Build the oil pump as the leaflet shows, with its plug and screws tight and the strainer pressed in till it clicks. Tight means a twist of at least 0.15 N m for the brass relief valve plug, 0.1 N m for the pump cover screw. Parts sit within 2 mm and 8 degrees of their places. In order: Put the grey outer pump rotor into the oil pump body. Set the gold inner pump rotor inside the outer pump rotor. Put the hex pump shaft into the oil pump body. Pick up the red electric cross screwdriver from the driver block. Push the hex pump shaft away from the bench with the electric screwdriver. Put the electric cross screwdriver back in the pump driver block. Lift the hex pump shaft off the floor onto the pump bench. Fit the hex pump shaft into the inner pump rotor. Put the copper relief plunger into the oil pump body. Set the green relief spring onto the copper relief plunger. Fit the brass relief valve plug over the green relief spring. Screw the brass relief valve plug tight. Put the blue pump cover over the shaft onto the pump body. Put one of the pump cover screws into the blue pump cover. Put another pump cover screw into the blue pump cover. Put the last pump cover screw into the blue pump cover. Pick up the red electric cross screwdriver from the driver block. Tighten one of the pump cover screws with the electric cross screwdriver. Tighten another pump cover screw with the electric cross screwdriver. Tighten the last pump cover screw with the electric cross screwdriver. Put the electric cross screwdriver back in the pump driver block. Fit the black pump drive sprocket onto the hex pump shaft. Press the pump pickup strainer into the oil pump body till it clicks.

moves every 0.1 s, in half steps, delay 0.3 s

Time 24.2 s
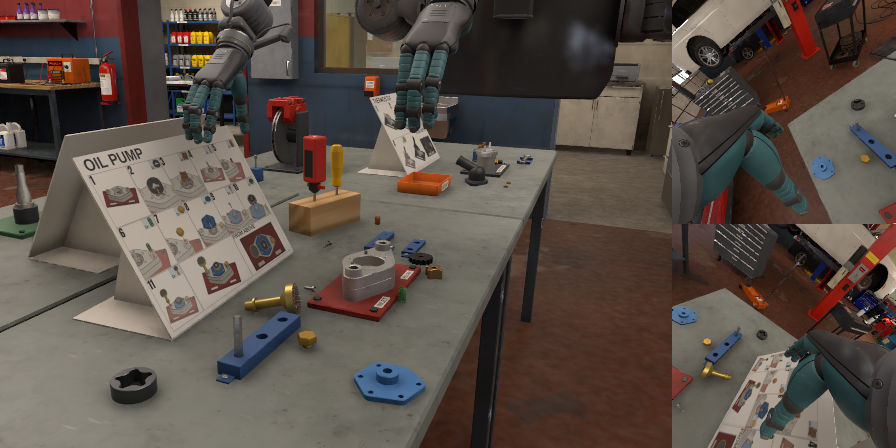C517 R453531494500600500458500409096t515488623i521606624m504606625r487607622e481415572 L527517433500600500541500591096t515512623i521394624m504394625r487393622e621475417

hold
Lm500502500
Li498500500m500519499r500511501
Li496500500m500544486r500542494
Li495500500m502555462r502564467
Lm502542456r503551448
Li498500500m502518468r502524455
Lr501503476
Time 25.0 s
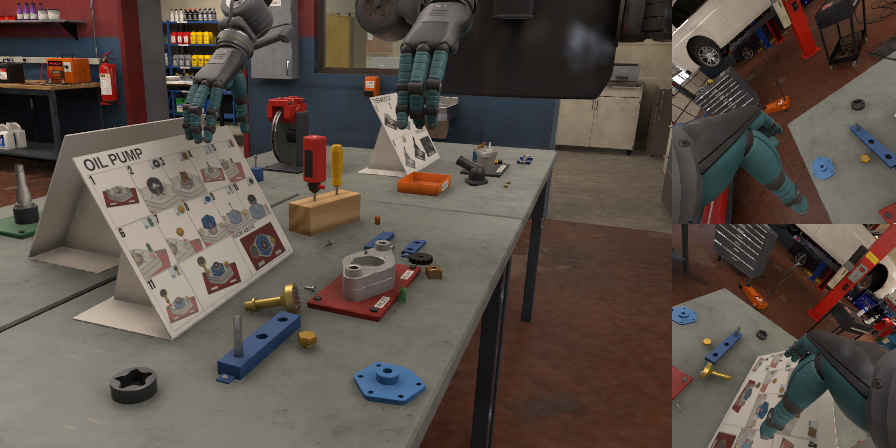C517 R453531494500600500458500409096t515488623i521606624m504606625r487607622e481415572 L527517433500600500541500591086t515512623i518394624m504427618r487422620e621475417

Lm500501494r500500492
Lm500500495r500499496
Lr500500498 B500500498
B499500492
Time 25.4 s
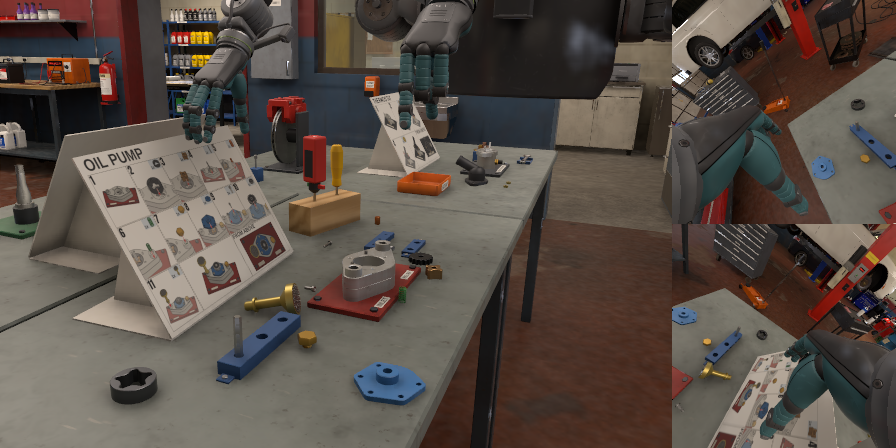C517 R453531494500600500458500409096t515488623i521606624m504606625r487607622e481415572 L527517433500600500541500591072t515512623i516395624m506456578r490460569e621475417

B498500483
B497500473
B497500465
B496500457
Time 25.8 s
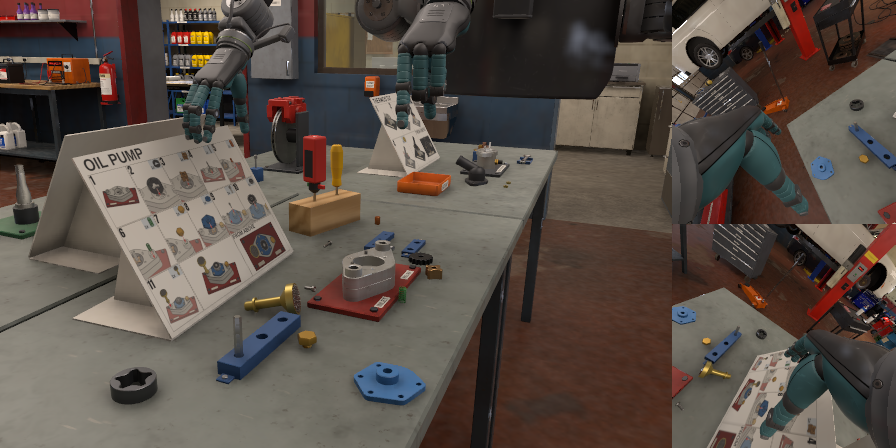C517 R453531495500600500457500410096t515488623i521606624m504606625r487607622e482415573 L526517434500600500543500590072t515512623i515394624m506456574r490460566e620475417

B495500449
B494499441
B493499434
B493499429
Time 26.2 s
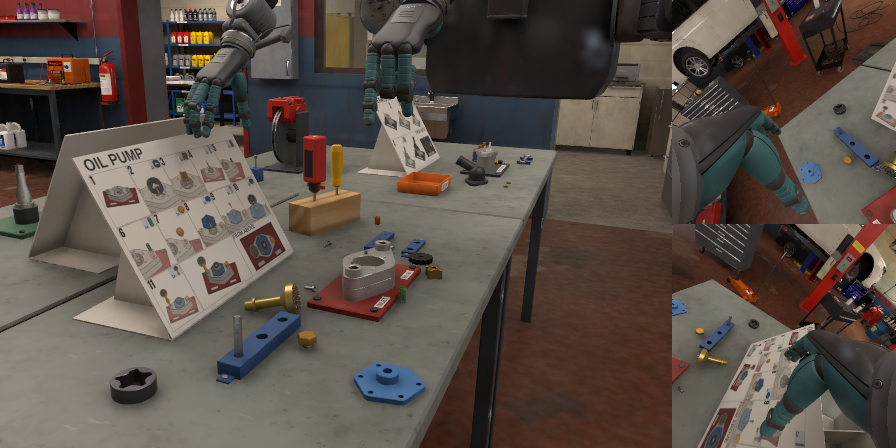C517 R451531510500600500448500415096t515488623i521606624m504606625r487607622e487415584 L517517442500600500552500586072t515512623i515394624m506456574r490460566e610475416

B492498424
B492497419
B491497415
B491497413
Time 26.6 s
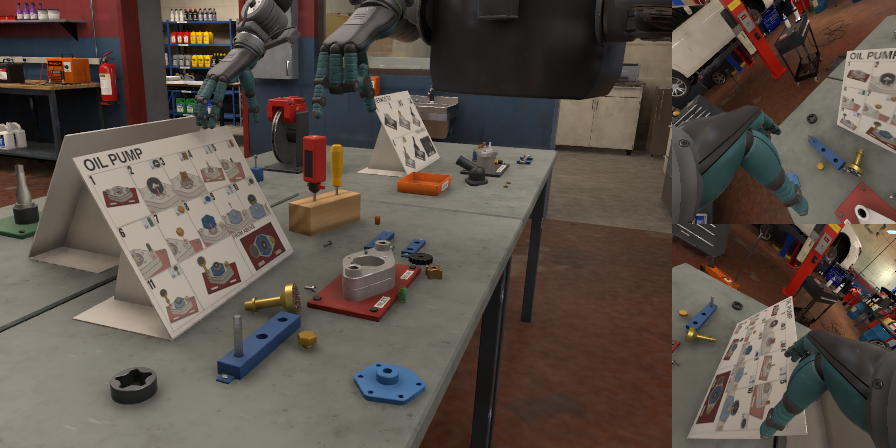C517 R450531539500600500433500426096t515488623i521606624m504606625r487607622e498415603 L502517459501600500567500575072t515512623i515394624m506456574r490460566e590475416

B491496411
B491495410
B492494410
B492494412
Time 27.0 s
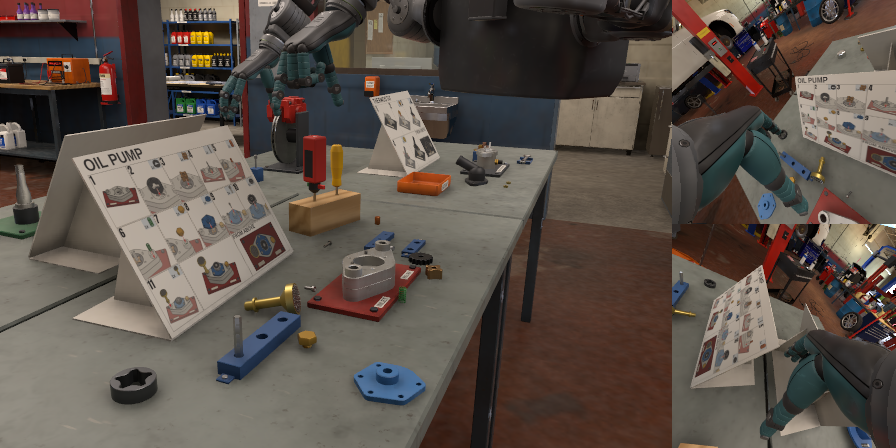C517 R455531570500600500419500441096t515488623i521606624m504606625r487607622e518415625 L490517481501600500581500559072t515512623i515394624m506456574r490460566e564475422

B493494414
B493494417
B494494420
B495494425
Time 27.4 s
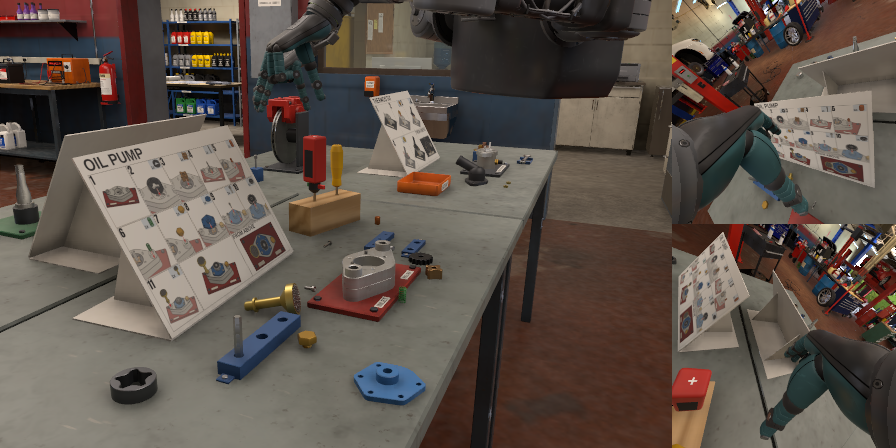C517 R471531610500600500406500466096t515488623i521606624m504606625r487607622e543415644 L480517515500600500594500535072t515512623i515394624m506456574r490460566e537475435

B496494430
B496495437
B497495443
B498496451
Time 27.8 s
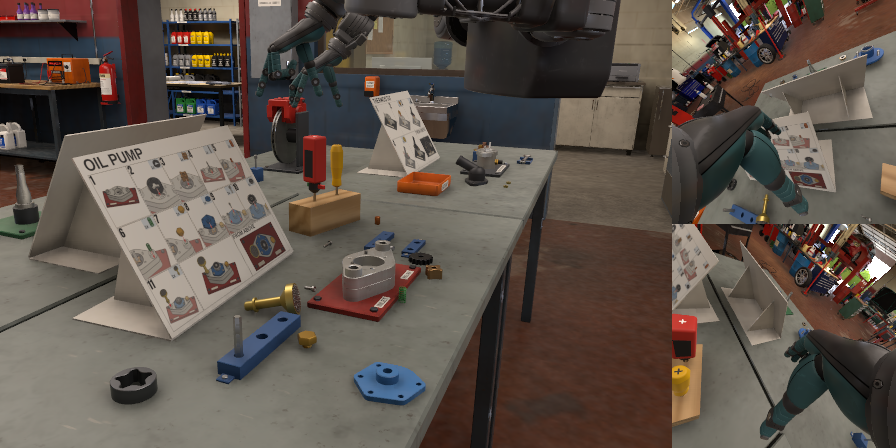C517 R490531638500600500401500487096t515488623i521606624m504606625r487607622e569415655 L478517543501600500599500513072t515512623i515394624m506456574r490460566e516475453

B499496459
B499497468
B499498476
B499499485
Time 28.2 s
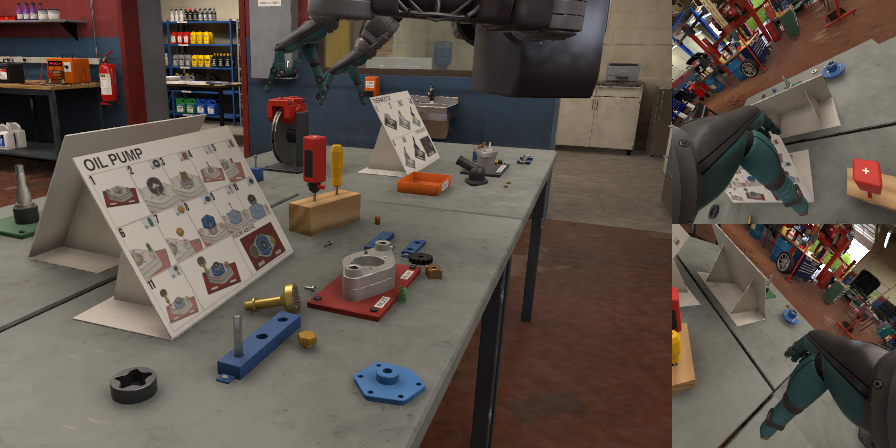C517 R506531655500600500400500503096t515488623i521606624m504606625r487607622e588415660 L480517563500600500600500498072t515512623i515394624m506456574r490460566e503475469

hold
hold
hold
hold
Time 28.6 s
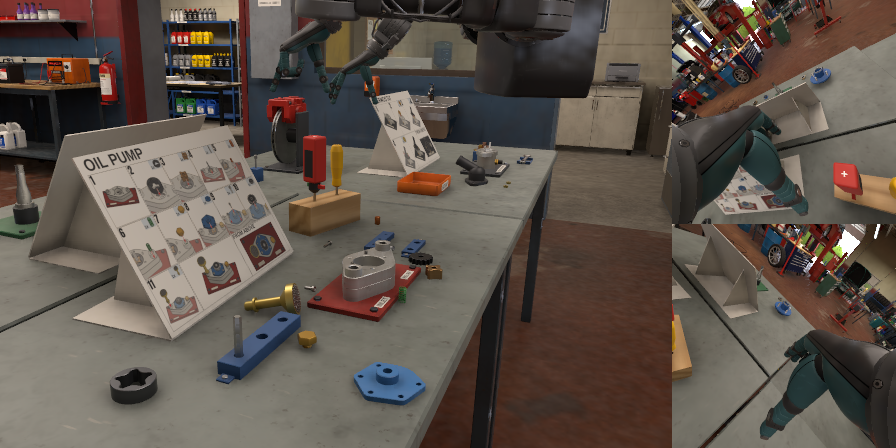C517 R514531660500600500400500509096t515488623i521606624m504606625r487607622e597415660 L481517570500600500600500492072t515512623i515394624m506456574r490460566e498475477

hold
L500480498
L498466490500500498500
L488482462500500492500
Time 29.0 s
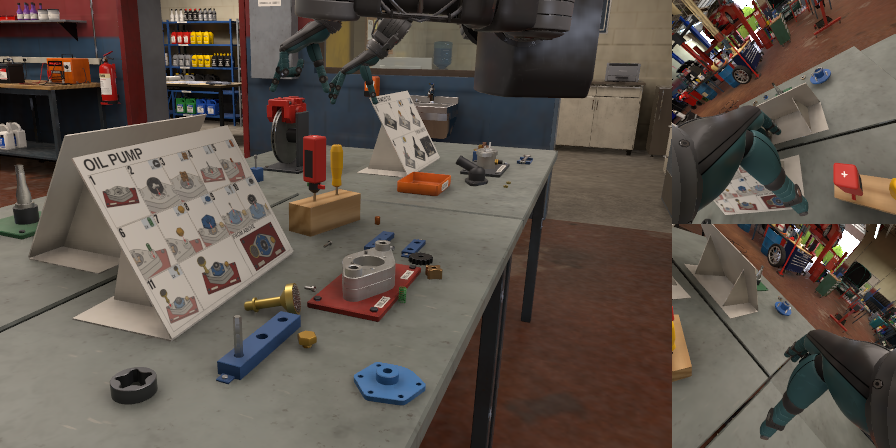C517 R513531660500600500400500509096t515488623i521606624m504606625r487607622e597415660 L481517570500600500600500492072t515512623i515394624m506456574r490460566e498475477

L480516432498500486500t500495501i500505501
L474542408498502482500t500488501i500511501
L474550400498502482500t500487501i500513501e528528402
L472554396498502480500t500494501i500506501e534526406
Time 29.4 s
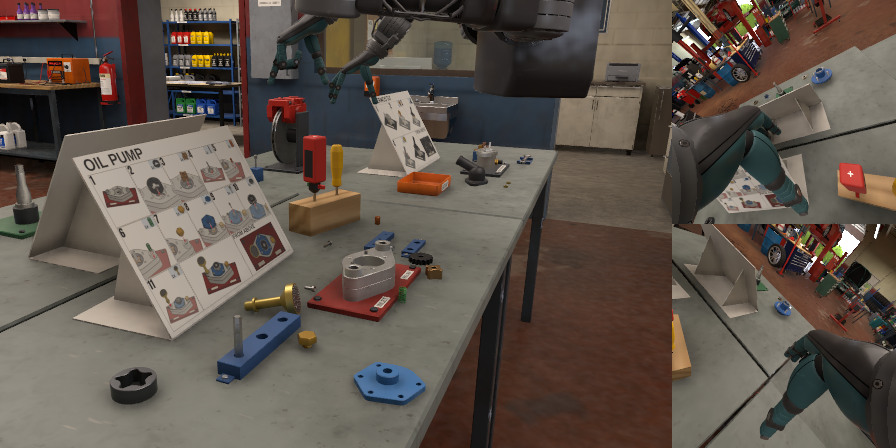C517 R513531660500600500400500509096t515488623i521606624m504606625r487607622e597415660 L480513568502600500600498492072t515512623i515394624m506456574r490460566e498474474

L472554396498502480500t500481501i500519501m500500498r500500498e540522408
L470556396498502480500t500494500i500507500m500501500r500499500
L470554396498500480500t501480499i501520499m500500498r500499498
L470554396498500480500t500506499i500493499m500500501r500500501
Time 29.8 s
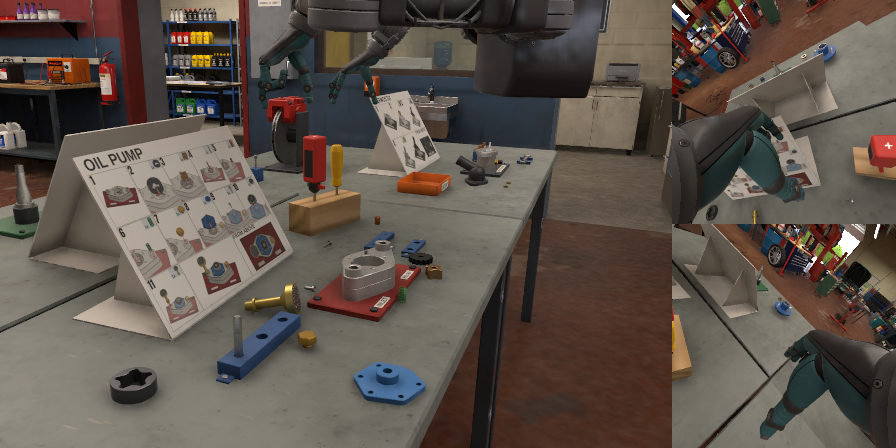C517 R513531660500600500400500509096t515488623i521606624m504606625r487607622e597415660 L475524546517599498598483490053t515500625i515407626m506456574r490460566e504480455

L472554396498502480500
L472556396498502480500i499488500
L470556396496502480500m500500501e538506456
L470554396496500482500
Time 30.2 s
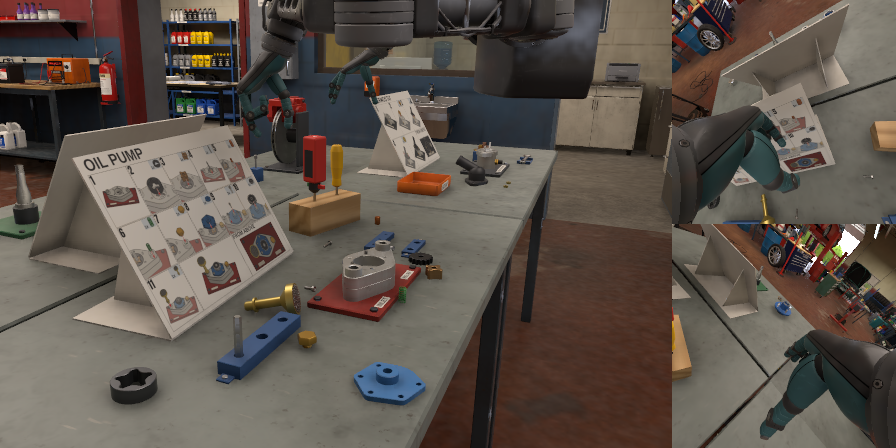C517 R513531660500600500400500509096t515488623i521606624m504606625r487607622e597415660 L470535525530595497595470490035t516488625i516419626m506456573r490459565e512485440

L472554396498502484500
L474556396
L474554396
L476552394500500506500
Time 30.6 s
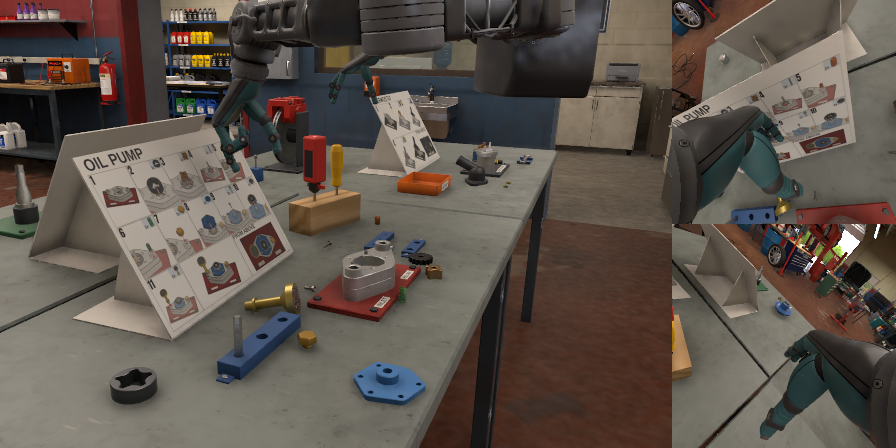C517 R513531660500600500400500509096t515488623i521606624m504606625r487607622e597415660 L464545504543590495590457490047t515496624i515411626m506456574r490460566e520487431

L476552394500502514500
L478552396502502518500
L478552396502502520500
L478552396502502520500e548498470
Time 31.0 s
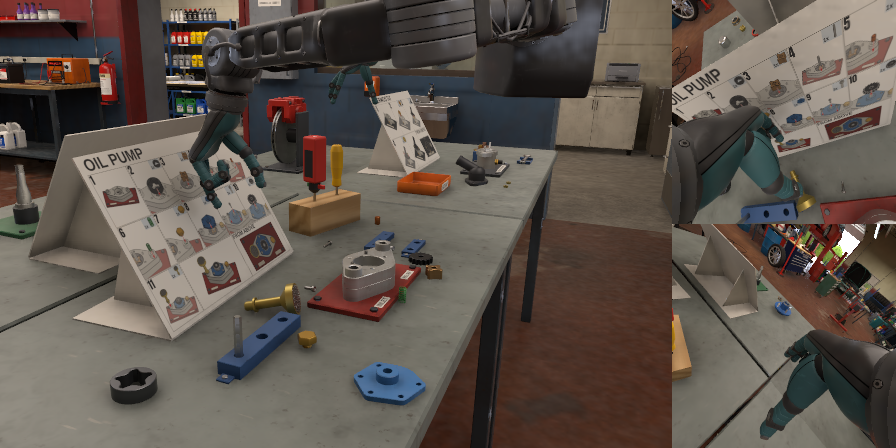C517 R513531660500600500400500509096t515488623i521606624m504606625r487607622e597415660 L459556483543590495589456489047t515496624i515411626m506456574r490460566e528490424

L478554394502500522500e540498476
L478552396502500522500
L478554394502502522500
L478552396504502520500
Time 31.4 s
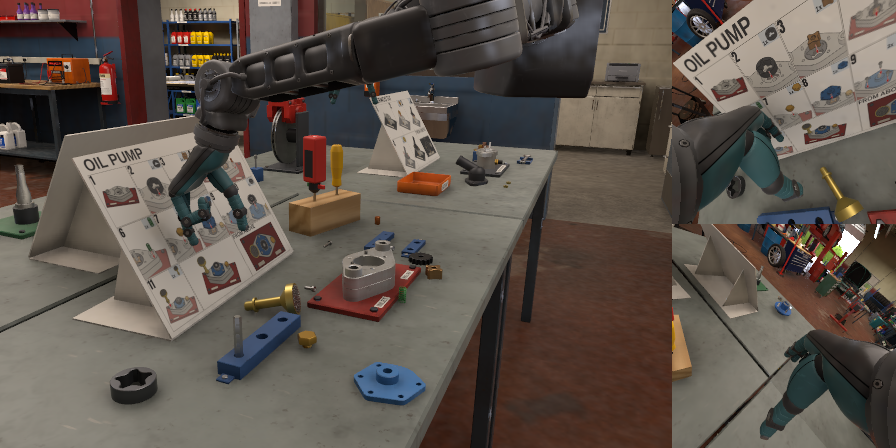C517 R513531660500600500400500509096t515488623i521606624m504606625r487607622e597415660 L454567462531595496594469487047t515496624i515411626m506456574r490460566e538491417

L478554396504502520500
L476552396502502522500
L478552396502500522500
L480548406502500518500
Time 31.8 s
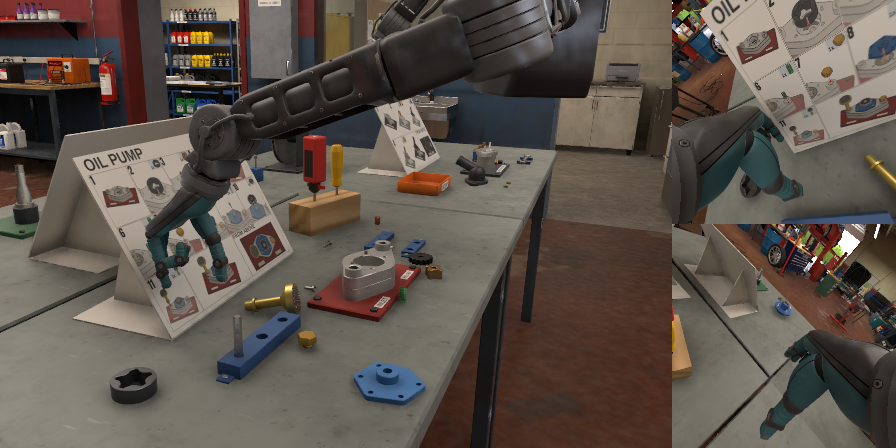C517 R513531660500600500400500509096t515488623i521606624m504606625r487607622e597415660 L449578441517598498597483485047t515496624i515411626m506456574r490460566e544492414

L484544418502500516500
L488536448502502512500
L494530472
L496518492
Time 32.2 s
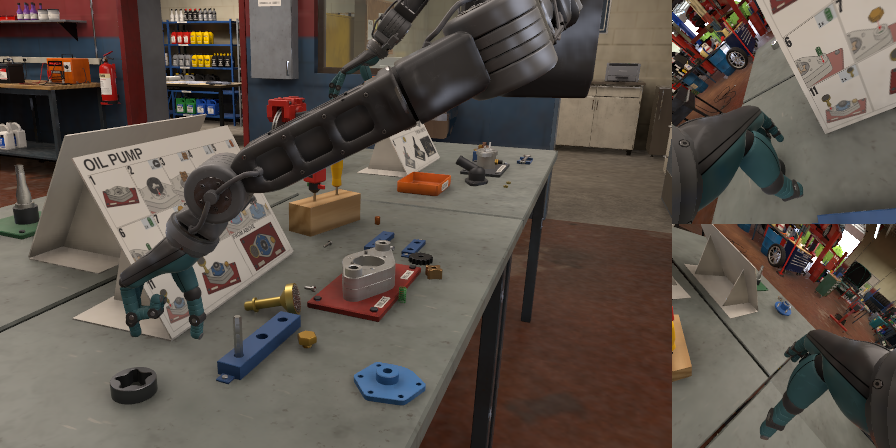C517 R513531660500600500400500509096t515488623i521606624m504606625r487607622e597415660 L444588421504600500599496484047t515496624i515411626m506456574r490460566e545496415

hold
hold
L502500500
hold
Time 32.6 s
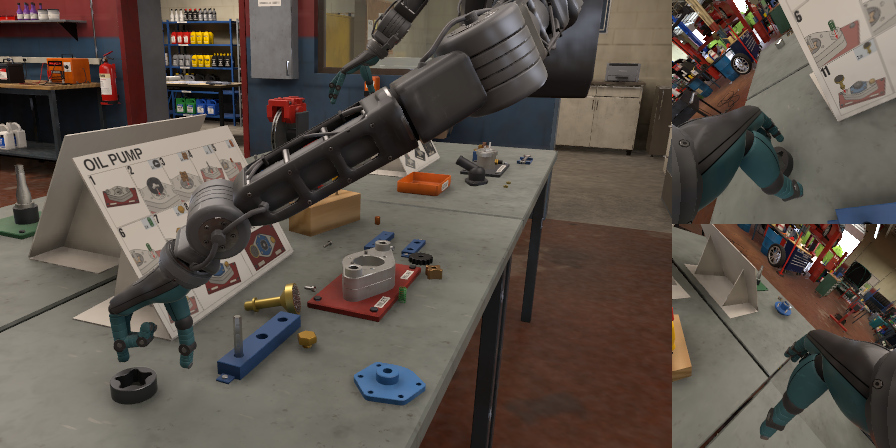C517 R513531660500600500400500509096t515488623i521606624m504606625r487607622e597415660 L443593416500600501599500484047t515496624i515411626m506456574r490460566e544500416

L502490500
L502472496
L502476488
L504506480498500502500
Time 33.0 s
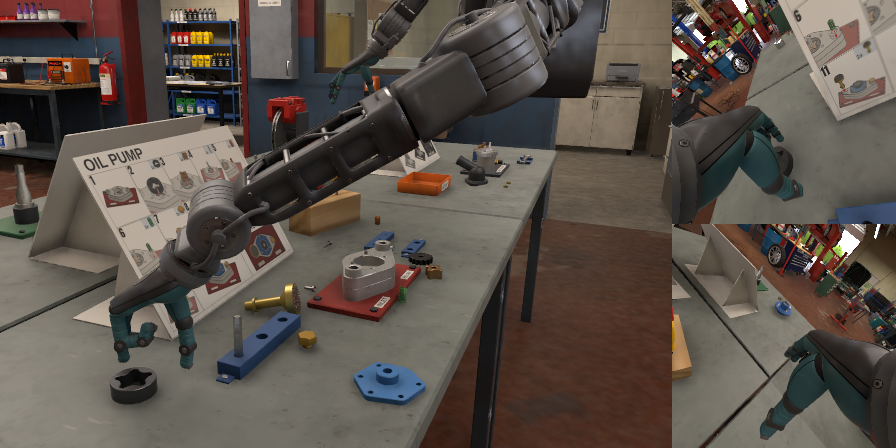C517 R513531660500600500400500509096t515488623i521606624m504606625r487607622e597415660 L443593416500600500599500484047t515496624i515411626m506456574r490460566e544500416

L506528482
L506524490
hold
hold
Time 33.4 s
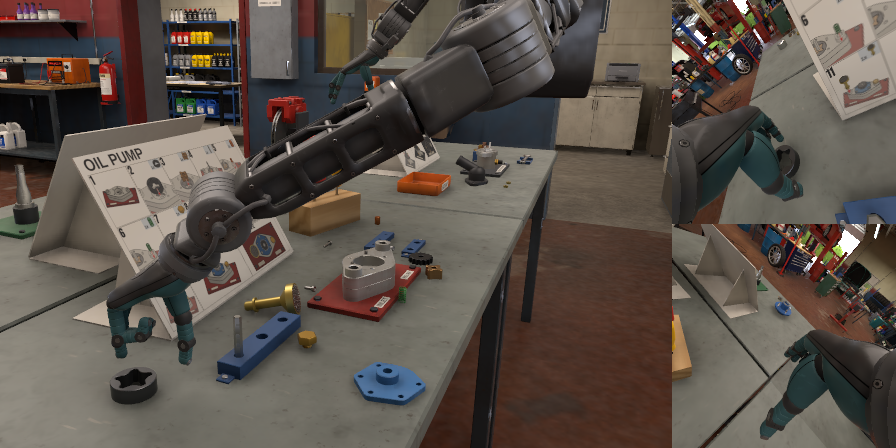C517 R513531660500600500400500509096t515488623i521606624m504606625r487607622e597415660 L443592413499600499599500484047t515496624i515411626m506456574r490460566e545499415

hold
L500470502e504476492
L500442502
L498422498
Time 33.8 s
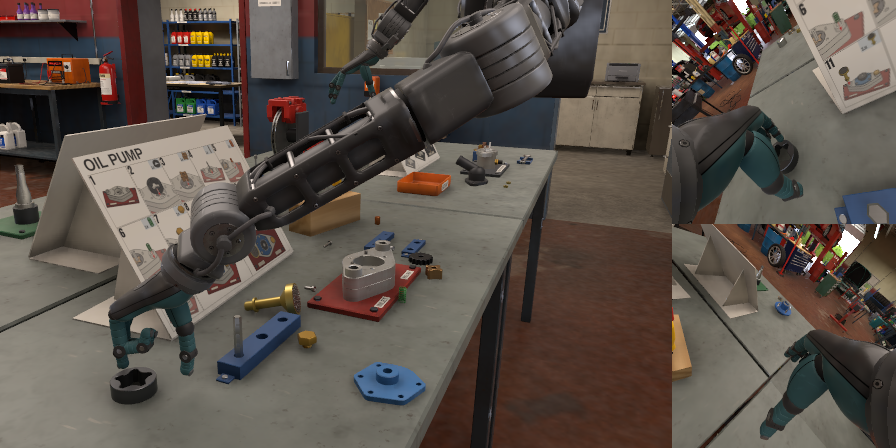C517 R513531660500600500400500509096t515488623i521606624m504606625r487607622e597415660 L444593412499600500599501484047t515496624i515411626m506456574r490460566e545501416

L502432498
L500454500
hold
L500498502
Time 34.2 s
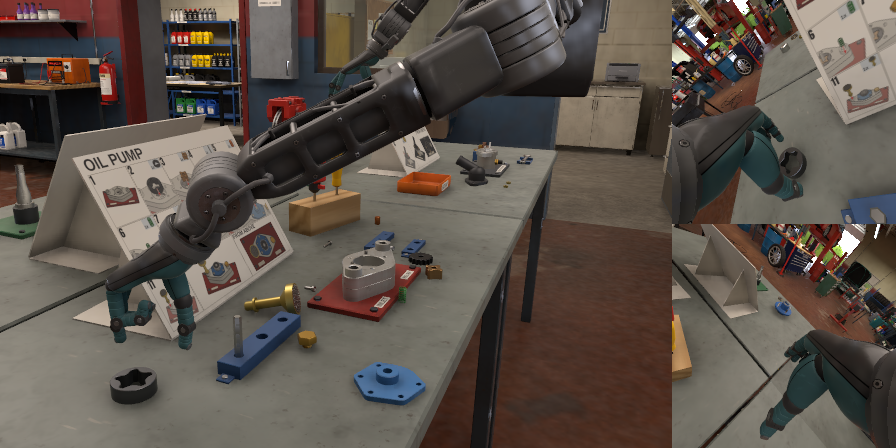C517 R513531660500600500400500509096t515488623i521606624m504606625r487607622e597415661 L444582412499600499599501484047t515496624i515411626m506456574r490460566e547495414

hold
hold
B499497500
B496488501
B491474501
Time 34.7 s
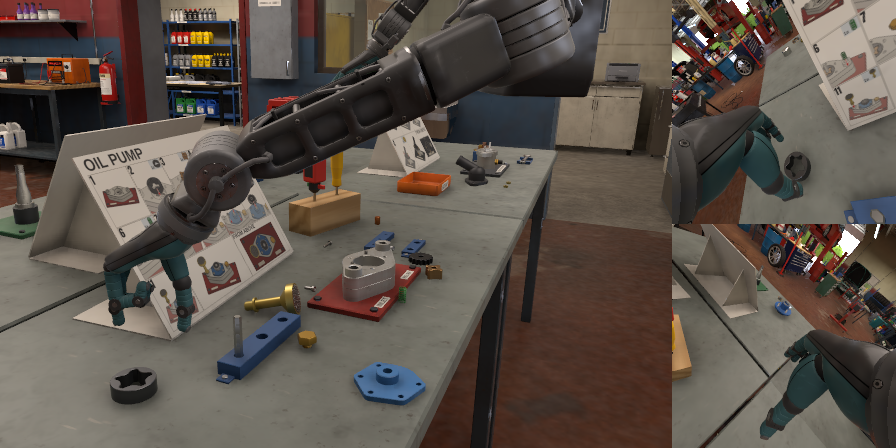C517 R513531660500600500400500509096t515488623i521606624m504606625r487607622e597415661 L444578412499600499599501484047t515496624i515411626m506456574r490460566e549492412

B485460502
B481448502
B479441502
B478439502
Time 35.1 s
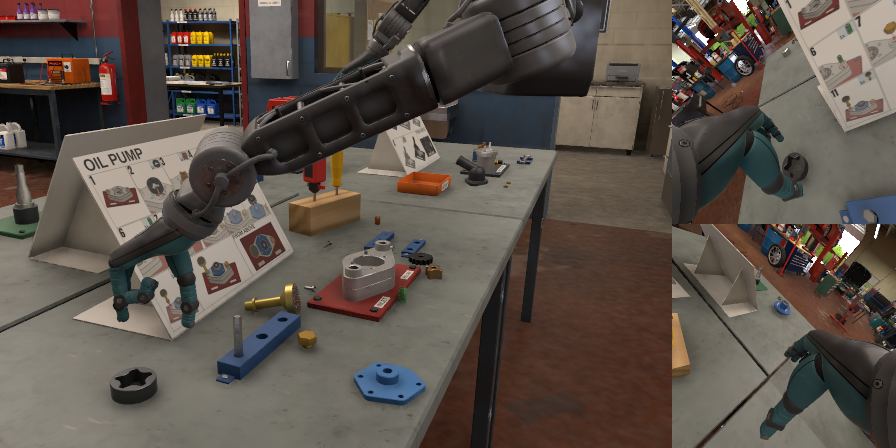C517 R514531662500600500400500509096t515488623i521606624m504606625r487607622e598415665 L445578414499600499599501484047t515496624i515411626m506456574r490460566e551492417

B478440502
B479444502
B482452502
B487464502
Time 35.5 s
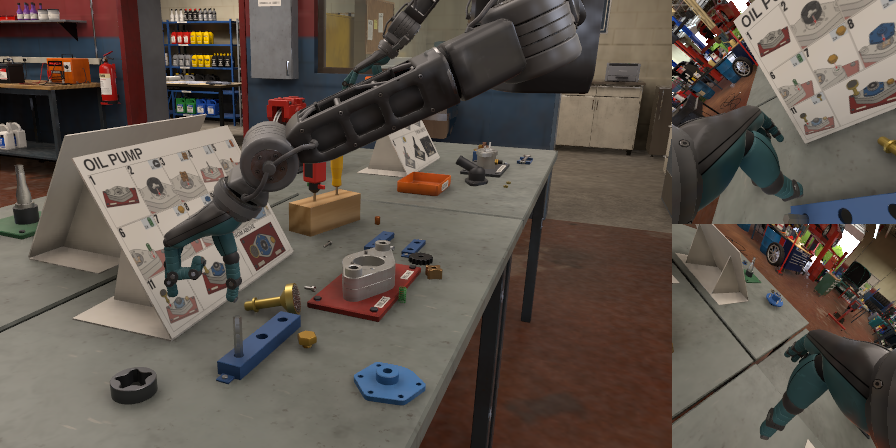C517 R524531686500600500400500508096t515488623i521606624m504606625r487607622e608415687 L456578437499600500599501484047t515496624i515411626m506456574r490460566e562492438

B492478501
hold
hold
hold
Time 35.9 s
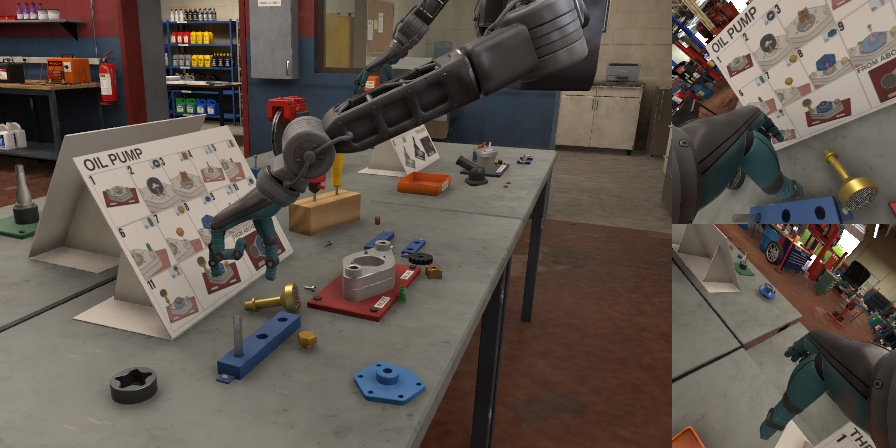C517 R533531705500600500400500507096t515488623i521606624m504606625r487607622e616415706 L466579457499600500599500485047t515496624i515411626m506456574r490460566e571492457

hold
hold
hold
hold
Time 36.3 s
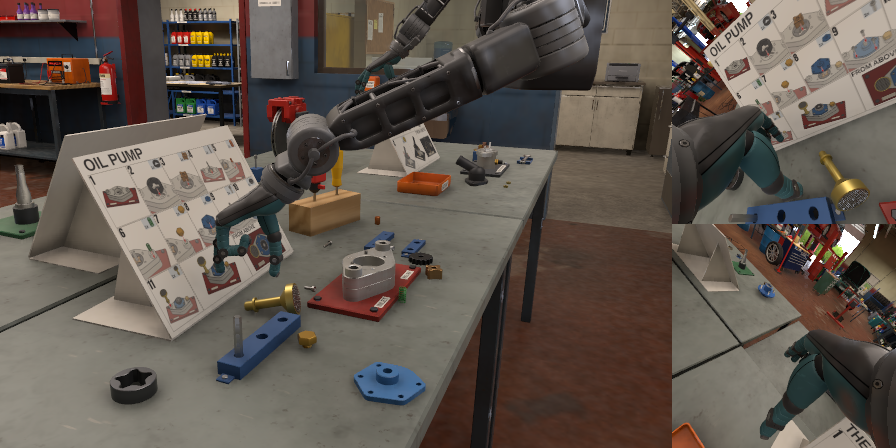C517 R533531706500600500400500507096t515488623i521606624m504606625r487607622e617415708 L467578457499600499599501485047t515496624i515411626m506456574r490460566e572492459

L500480502
L504464510500498500500
L512468538500494500500
L522490570500488500500
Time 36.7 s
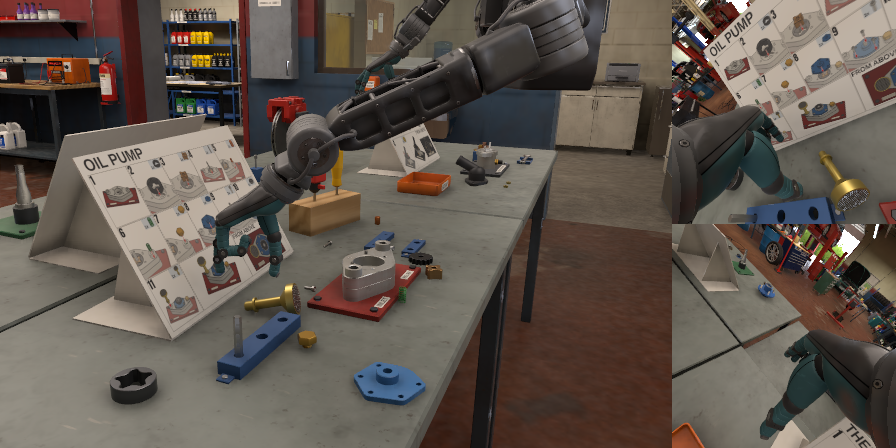C517 R533531706500600500400500507096t515488623i521606624m504606625r487607622e617415708 L467578458499600499599501485047t515496624i515411626m506456574r490460566e572492459

L530508598500484500500
L532514606502482500500
L534516608502480500500
L534516610500480500500
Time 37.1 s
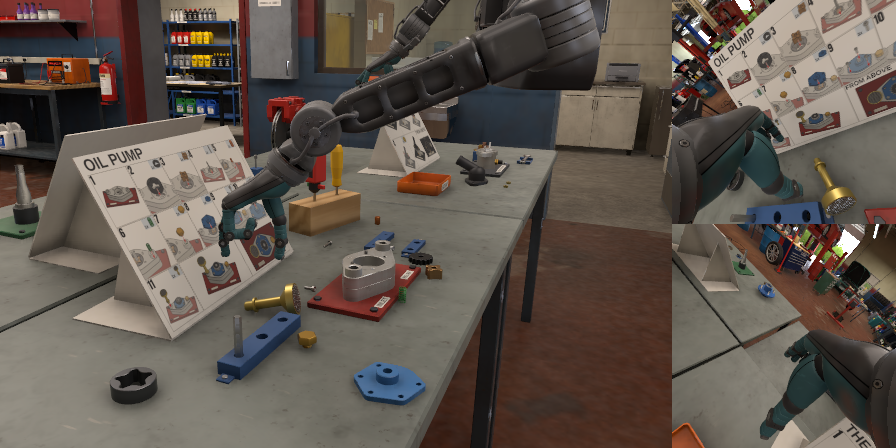C517 R533531706500600500400500507096t515488623i521606624m504606625r487607622e617415708 L469573465500600499599500489047t515496624i515411626m506456574r490460566e576489457

L532514612500480500500
L532516610502482500500
L532516608502482500500
L534518610500480500500e464528518
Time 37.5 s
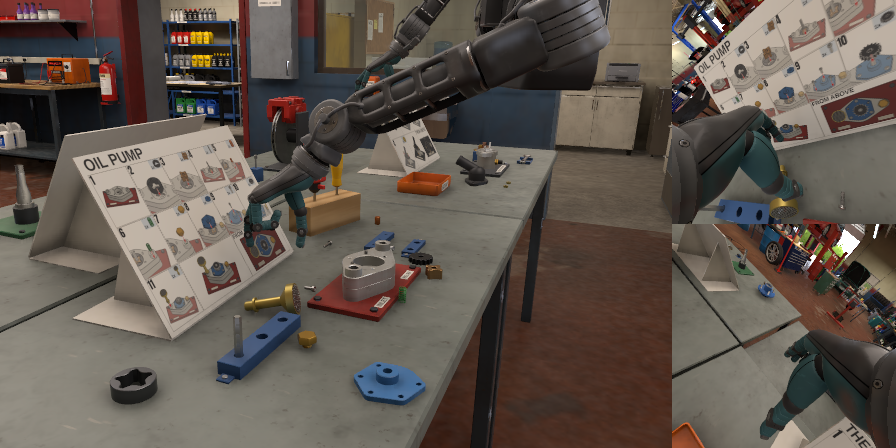C517 R533531706500600500400500507096t515488623i521606624m504606625r487607622e617415708 L476576486500600499600501502047t515496624i515411626m506456574r490460566e578489457

L534516610500480500500
L532516610500482500500
L534518610500482498500
L534518610500480498500
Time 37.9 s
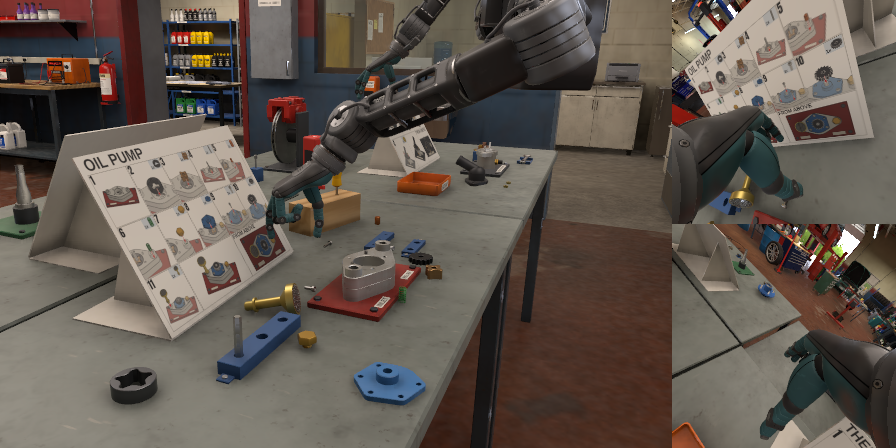C517 R533531706500600500400500507096t515488623i521606624m504606625r487607622e617415708 L483580508500600500599501515047t515496624i515411626m506456574r490460566e573494459

L534516610500480500500e444552552
L534516610500482500500e442552560
L534516610500482500500
L534516610500482500500
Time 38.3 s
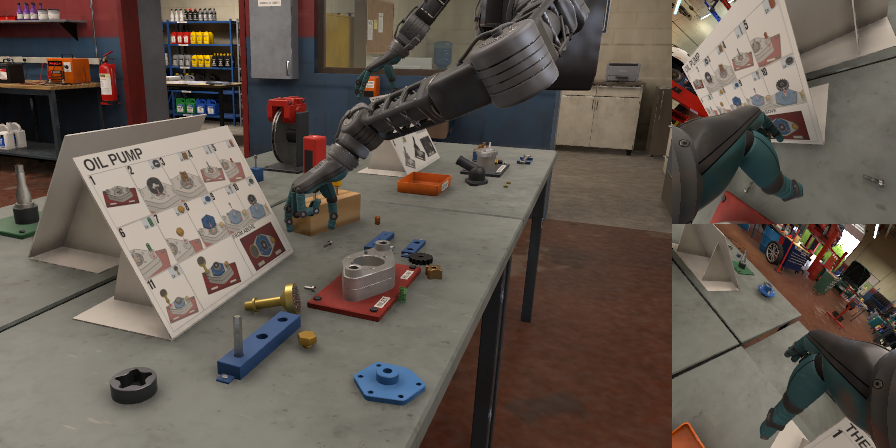C517 R533531706500600500400500507096t515488623i521606624m504606625r487607622e617415708 L490583530500600500596500528047t515496624i515411626m506456574r490460566e563504466

L534516610500482500500
L534516610500482500500e454558594
L532518610500480500500e460554600
L534516608500480500500e468550604
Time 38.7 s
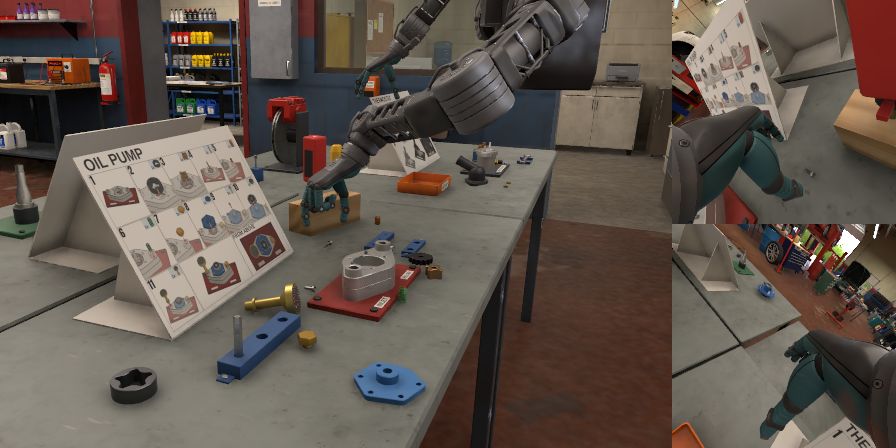C517 R533531706500600500400500507096t515488623i521606624m504606625r487607622e617415708 L496586552500600500591501541047t515496624i515411626m506456574r490460566e553515479

L532516600500484498500e480546598
L528514584500486500500e486536586
L516518554500490500500
L508522526
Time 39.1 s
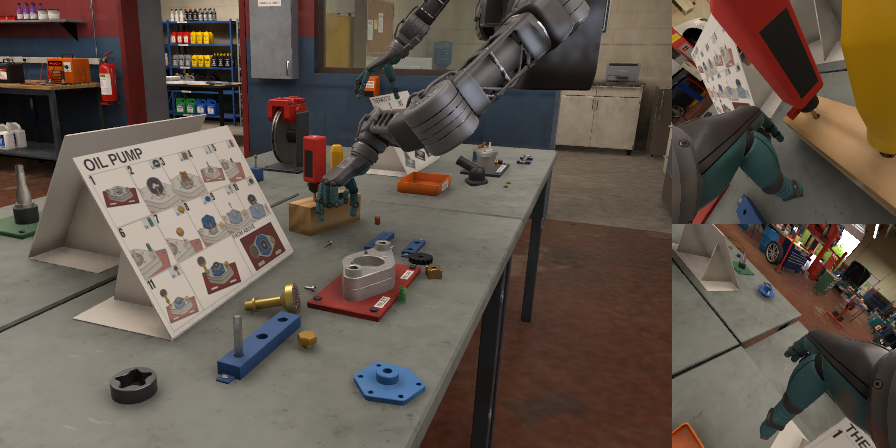C517 R533531706500600500400500507096t515488623i521606624m504606625r487607622e617415708 L503589574500600500585501553047t515496624i515411626m506456574r490460566e545526499

hold
L498506502
Li502500500
hold
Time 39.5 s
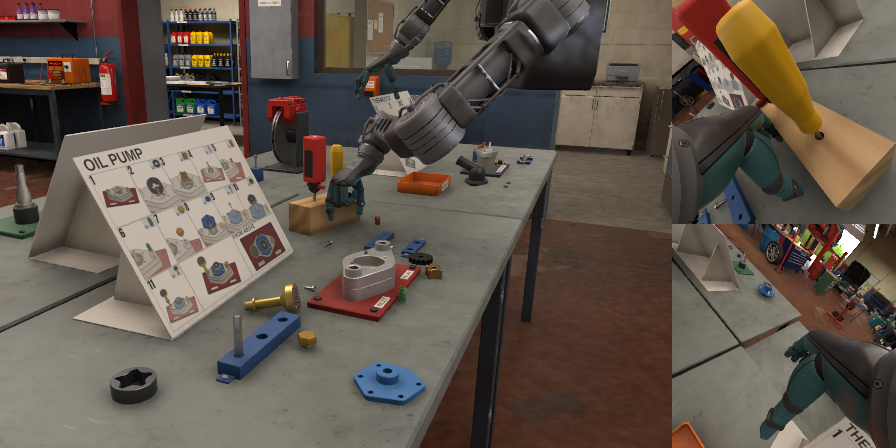C517 R533531706500600500400500507096t515488623i521606624m504606625r487607622e617415708 L507592586500600499581500559047t515496624i514411626m506456574r490460566e543532512

hold
L498472502
L498448502i503501500
L496452502
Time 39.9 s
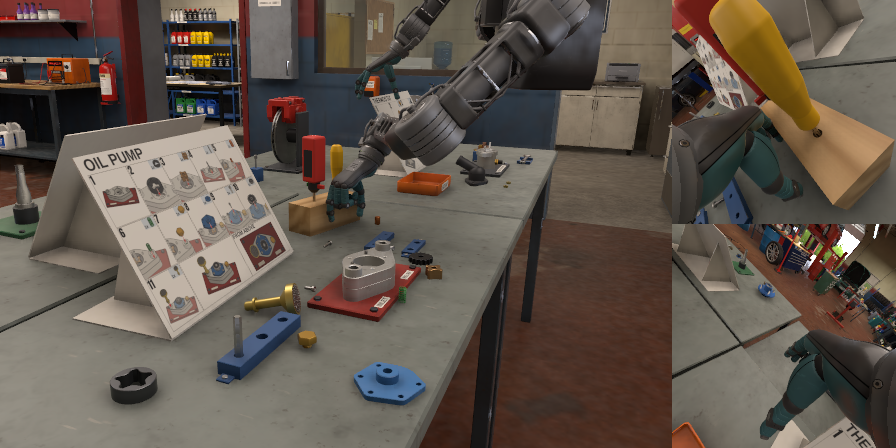C517 R533531706500600500400500507096t515488623i521606624m504606625r487607622e617415708 L508593586499600500581501559048t515496624i514410625m506456574r490460566e543532512

hold
hold
Li500499500
hold
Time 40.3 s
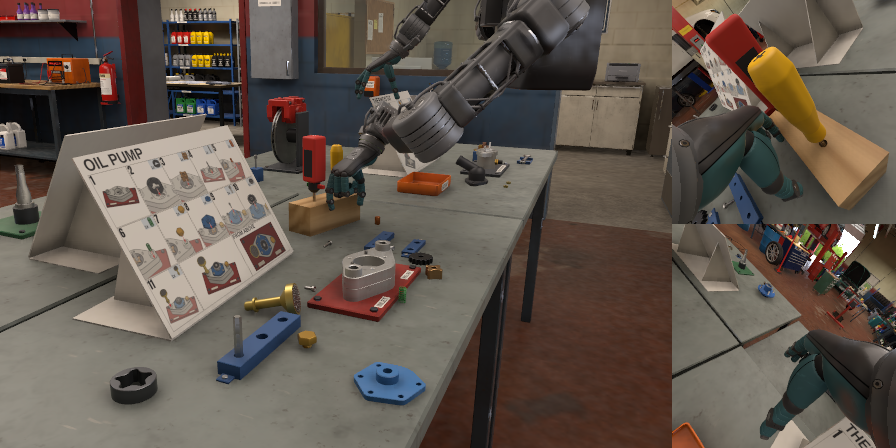C517 R533531706500600500400500507096t515488623i521606624m504606625r487607622e617415708 L507586587500600500581500559047t515496624i516412625m506456574r490460566e542531511

hold
Li500498500
L496500498i499498500
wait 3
B501501500
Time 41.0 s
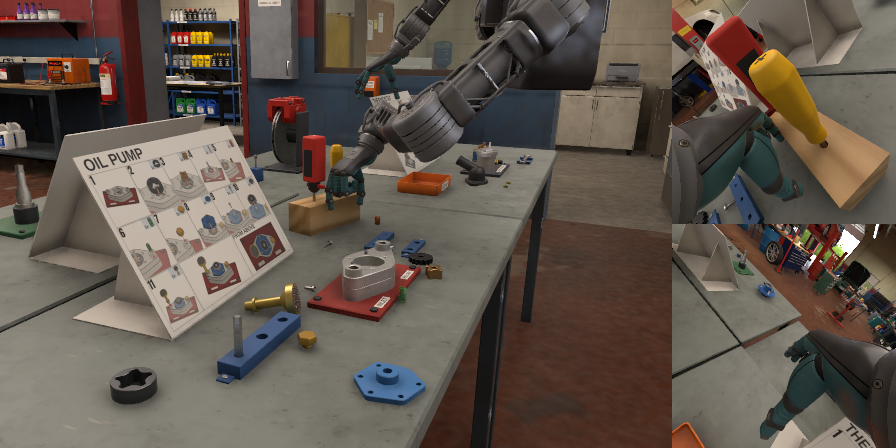C517 R533531706500600500400500507096t515488623i521606624m504606625r487607622e617415708 L507586586500600500581500558047t515496624i515411625m506456574r490460566e542531511

B503508500
B507520499
B512534498
B517546498
L498498496i500501500 B521555498
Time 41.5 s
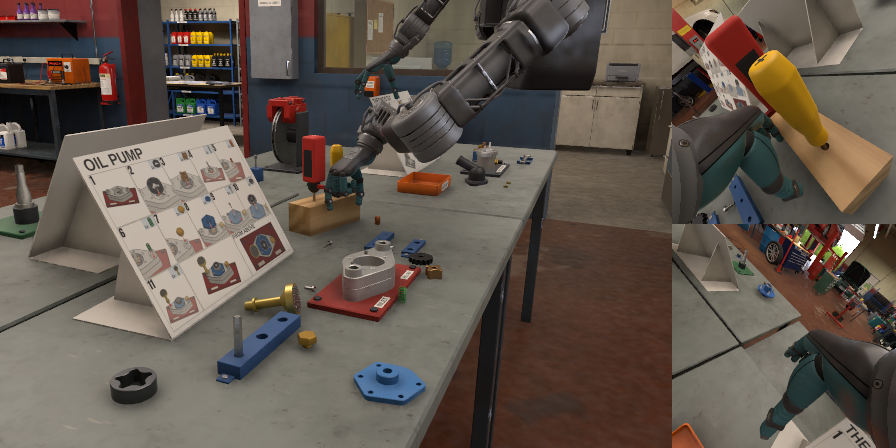C517 R533531705500600500400500507096t515488623i521606624m504606625r487607622e616415707 L506586585500600500581500558048t515496624i515410625m506456574r490460566e542531510

B523560497
B523561497
B521558497
B518551498
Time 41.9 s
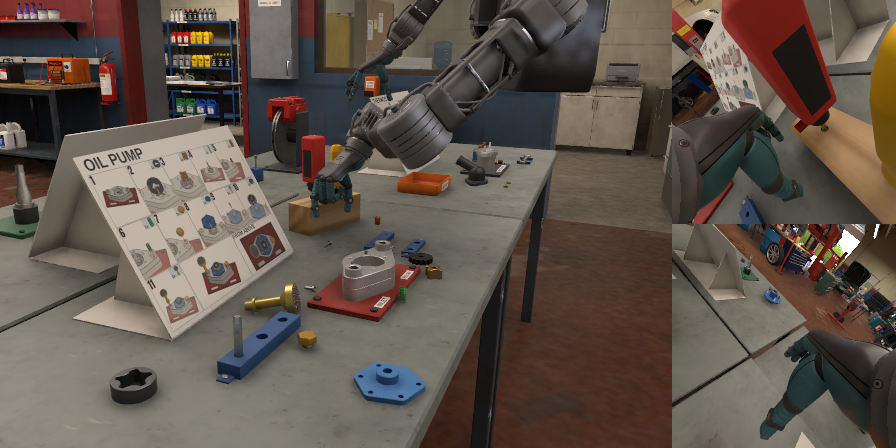C517 R525531687500600500400500508096t515488623i521606624m504606625r487607622e610415691 L498586567500600500582500558048t515496624i515410625m506456574r490460566e534531495

B514540498
B510527499
B505512499
hold
